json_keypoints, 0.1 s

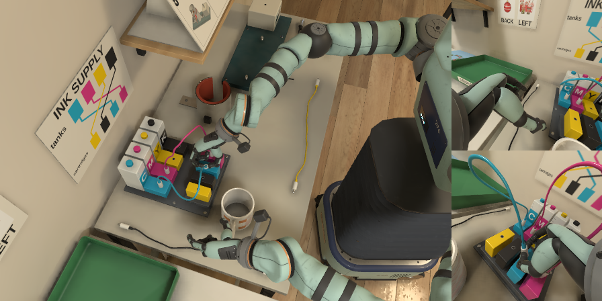R 710 73 878, 2 36 -93, 100 -6 0, 2, tips 15 29 91, 16 49 92, 6 37 56. L 700 258 926, 37 -71 -60, -89 -46 0, 48, tips 13 2 104, 12 -80 104, 5 -37 62. Base. Camera 653 519 1739, 1 -50 -87, -100 -1 0
{"right": {"points": [707.6, 29.4, 989.9, 699.2, 73.5, 878.1, 721.0, 72.2, 878.1], "thumb": [14.5, 28.6, 90.7], "index": [15.8, 49.3, 91.7], "middle": [5.5, 36.8, 56.1]}, "left": {"points": [655.7, 343.3, 997.3, 669.9, 242.2, 925.8, 730.2, 273.2, 926.0], "thumb": [12.5, 1.9, 103.8], "index": [12.4, -80.4, 104.4], "middle": [5.0, -36.5, 61.9]}, "base": [0.0, 0.0, 0.000]}

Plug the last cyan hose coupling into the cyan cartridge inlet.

{"right": {"points": [707.5, 25.6, 987.1, 699.7, 69.6, 875.3, 719.7, 68.4, 875.3], "thumb": [15.5, 32.6, 88.7], "index": [15.8, 45.3, 89.7], "middle": [5.5, 36.8, 56.2]}, "left": {"points": [656.2, 343.0, 996.9, 670.3, 241.9, 925.3, 730.7, 273.0, 925.6], "thumb": [12.4, 1.4, 103.4], "index": [12.4, -81.0, 104.7], "middle": [4.8, -36.6, 61.8]}}
